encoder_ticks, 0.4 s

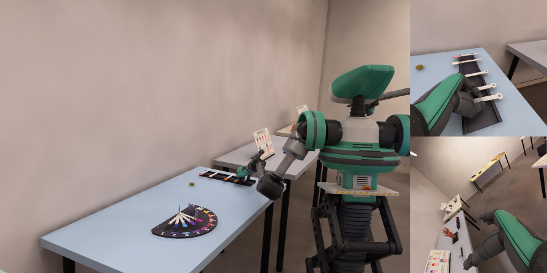R joints 10 137 33 141 -112 66 5, 478 -175 474, 85 40 -34, 38 -92 -12, 96, tips 15 -12 123, 21 106 124, 4 106 125, -13 107 122, -28 104 102. L joints -11 30 12 114 4 -54 85, 487 422 23, 53 -22 -82, -45 -89 -5, 0, tips 14 -35 124, 16 -57 126, 7 -44 70, -10 -40 63, -21 -39 57. Torso joints 221. Base. Camera -1498 676 677, 98 0 -20, 0 -100 4
2165,3603,2423,3653,775,2795,2107,96,15,-12,123,21,106,124,4,106,125,-13,107,122,-28,104,102,1927,2389,2190,3346,2094,1437,3010,0,14,-35,124,16,-57,126,7,-44,70,-10,-40,63,-21,-39,57,221,0,0,2048

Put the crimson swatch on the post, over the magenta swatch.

2165,3602,2423,3654,775,2796,2107,96,15,-12,123,21,106,124,4,106,125,-13,107,122,-28,104,102,1921,2377,2199,3363,2077,1416,3022,0,15,-40,123,17,-52,125,7,-44,70,-10,-41,62,-21,-39,57,221,0,0,2048
